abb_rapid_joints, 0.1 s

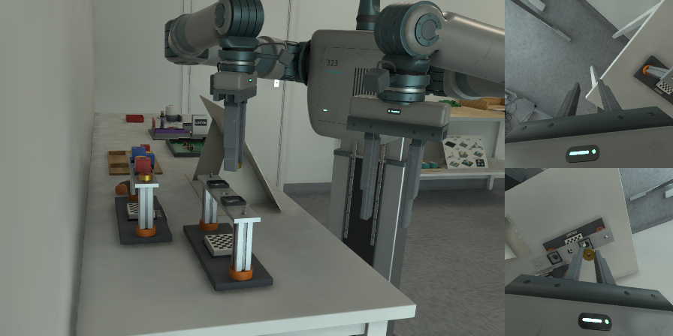R joints 95 7 -84 69 -87 98 -49, 680 28 216, -1 0 -100, 93 38 -1, 27. L joints 93 40 -83 73 -90 99 38, 721 337 201, -1 0 -100, 9 -100 0, 44. Torso joints 693. Base. Camera 1401 563 427, -80 -55 -24, -57 82 5
T_ROB_R: MoveAbsJ [95.2,6.5,-84.0,69.4,-87.1,98.1,-48.8], vmax, fine, tool0;
T_ROB_R: g_MoveTo 26.9;
T_ROB_L: MoveAbsJ [92.9,39.9,-83.0,72.7,-90.3,99.1,38.1], vmax, fine, tool0;
T_ROB_L: g_MoveTo 44.1;
Set_torso [693.4];
Set_base [0.0,0.0,0.0];

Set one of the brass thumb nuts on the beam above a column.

T_ROB_R: MoveAbsJ [94.1,-1.8,-85.3,55.7,-89.3,96.0,-55.2], vmax, fine, tool0;
T_ROB_R: g_MoveTo 0.5;
T_ROB_L: MoveAbsJ [92.9,39.9,-83.0,72.7,-90.3,99.1,38.2], vmax, fine, tool0;
Set_base [0.2,0.1,0.0];
